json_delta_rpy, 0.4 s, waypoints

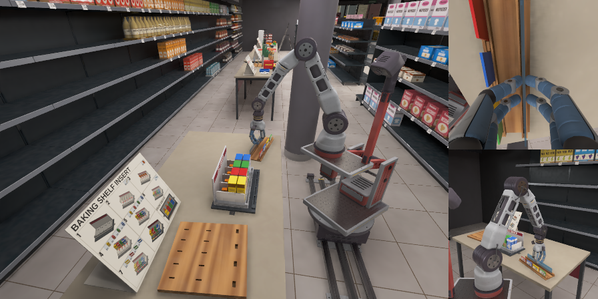R 596 -311 49, 1 0 -100, 59 -80 0, 1, tips 18 -7 147, 18 10 148, -18 12 146, -18 -12 146. Base. Camera 1408 766 747, -41 -77 -49, -87 48 -4

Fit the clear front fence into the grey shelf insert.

{"arm": {"position": {"x": -0.5, "y": 2.3, "z": 22.1}, "thumb": {"thumb_x": 0.0, "thumb_y": -0.6, "thumb_z": -1.4}, "index": {"index_x": 0.0, "index_y": -0.9, "index_z": -0.7}, "middle": {"middle_x": 0.0, "middle_y": -7.1, "middle_z": 0.2}, "ring": {"ring_x": 0.0, "ring_y": 7.1, "ring_z": 0.3}}, "base": {"forward": 0.1, "left": 0.2, "turn_left": 0.0}}
